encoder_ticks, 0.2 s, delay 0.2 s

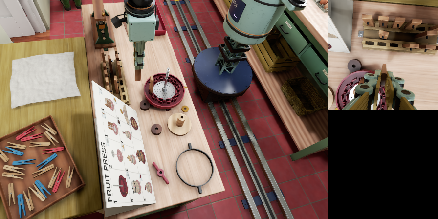R joints -27 48 94 -1 38 31, 780 386 177, 1 0 -100, -6 -100 0, 9. Torso joints 143. Camera 889 944 816, -21 -45 -87, -96 25 11
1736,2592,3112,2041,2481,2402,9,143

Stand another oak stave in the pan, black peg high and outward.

1715,2574,3150,2046,2469,2006,0,143
